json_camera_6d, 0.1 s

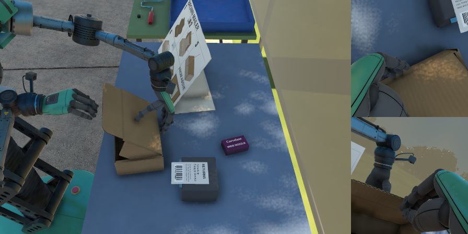R -251 -28 893, 71 33 62, 70 -39 -60, 0, tips 14 46 122, 22 51 126, 4 50 124, -12 51 122, -27 53 109. L -82 25 982, -62 73 30, -72 -37 -58, 96, tips 16 8 123, 21 -104 125, 4 -105 125, -13 -105 122, -28 -103 103. Base. Camera 876, 0 -65 -76
{"right": {"position": [-0.251, -0.028, 0.893], "rotation": [-0.045, -0.859, 0.511, 0.700, -0.392, -0.597], "gripper": 0.000, "thumb": [0.014, 0.046, 0.122], "index": [0.022, 0.051, 0.126], "middle": [0.004, 0.050, 0.124], "ring": [-0.012, 0.051, 0.122], "little": [-0.027, 0.053, 0.109]}, "left": {"position": [-0.082, 0.025, 0.982], "rotation": [0.314, 0.577, -0.754, -0.722, -0.371, -0.585], "gripper": 0.096, "thumb": [0.016, 0.008, 0.123], "index": [0.021, -0.104, 0.125], "middle": [0.004, -0.105, 0.125], "ring": [-0.013, -0.105, 0.122], "little": [-0.028, -0.103, 0.103]}, "base": [0.000, 0.000, 0.000]}

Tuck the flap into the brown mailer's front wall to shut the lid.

{"right": {"position": [-0.245, -0.042, 0.886], "rotation": [-0.136, -0.777, 0.615, 0.690, -0.520, -0.504], "gripper": 0.000, "thumb": [0.015, 0.045, 0.122], "index": [0.021, 0.048, 0.124], "middle": [0.004, 0.051, 0.124], "ring": [-0.012, 0.052, 0.122], "little": [-0.027, 0.054, 0.109]}, "left": {"position": [-0.082, 0.025, 0.983], "rotation": [0.314, 0.577, -0.754, -0.724, -0.369, -0.583], "gripper": 0.095, "thumb": [0.015, 0.006, 0.124], "index": [0.021, -0.104, 0.125], "middle": [0.004, -0.104, 0.125], "ring": [-0.013, -0.105, 0.122], "little": [-0.028, -0.103, 0.102]}, "base": [0.000, 0.000, 0.000]}
